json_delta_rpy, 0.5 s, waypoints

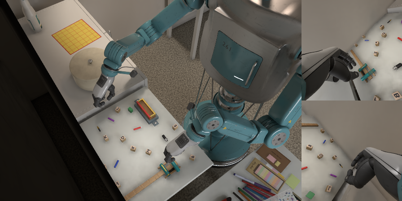R 591 -258 136, 0 0 -100, 100 6 0, 5, tips 18 32 106, 18 62 107, 6 43 75. L 541 87 121, -1 1 -100, -99 17 1, 19, tips 15 -30 124, 24 -64 125, 6 -63 125. Base. Camera 833 294 1020, -36 -41 -84, -73 68 -2

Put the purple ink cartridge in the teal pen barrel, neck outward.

{"right": {"position": {"x": 0.0, "y": 0.5, "z": -36.6}, "rotation": {"roll": -0.1, "pitch": -0.6, "yaw": 0.0}, "thumb": {"thumb_x": 0.0, "thumb_y": -0.1, "thumb_z": 0.0}, "index": {"index_x": -0.5, "index_y": 0.2, "index_z": 0.0}, "middle": {"middle_x": -0.1, "middle_y": 0.0, "middle_z": 0.1}}, "left": {"position": {"x": -0.3, "y": -1.2, "z": -42.9}, "rotation": {"roll": -0.1, "pitch": -0.4, "yaw": 0.0}, "thumb": {"thumb_x": -0.2, "thumb_y": 0.3, "thumb_z": -0.3}, "index": {"index_x": -0.1, "index_y": 0.2, "index_z": -0.6}, "middle": {"middle_x": 0.0, "middle_y": -0.2, "middle_z": 0.1}}, "base": {"forward": -0.1, "left": -0.3, "turn_left": 0.0}}
